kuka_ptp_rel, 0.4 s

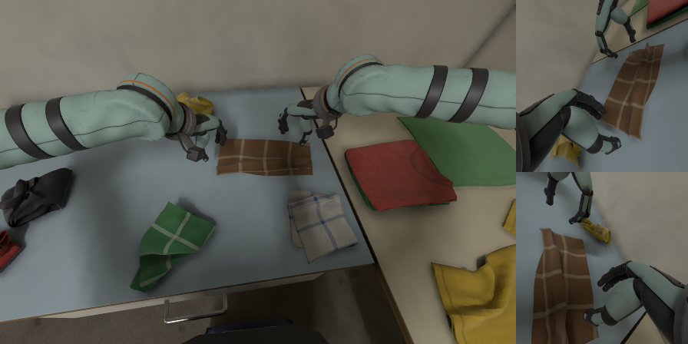R joints 99 69 -82 107 91 -52 43, 588 -133 199, 1 1 -100, 78 63 2, 43, tips 12 12 104, 18 67 105, 4 67 105. L joints 88 56 -65 113 81 -76 68, 556 59 199, 2 -1 -100, -82 57 -2, 43, tips 12 -12 104, 18 -67 105, 3 -67 105. Torso joints 128. Base. Head -5 38. Camera 228 -8 567, 57 -7 -82, -8 -100 2

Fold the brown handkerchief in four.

R: PTP_REL {A1 -0.91, A2 -8.01, A3 3.22, A4 -11.17, A5 14.52, A6 -0.61, A7 -25.06}
R: GRIP(44.9)
R: SET_index({index_x 0.0, index_y 1.0, index_z 0.0})
L: PTP_REL {A1 -1.56, A2 -0.10, A3 2.18, A4 -4.01, A5 9.08, A6 7.20, A7 -25.21}
L: GRIP(44.9)
L: SET_index({index_x 0.0, index_y -1.0, index_z 0.0})
L: SET_middle({middle_x 0.0, middle_y -1.2, middle_z 0.0})
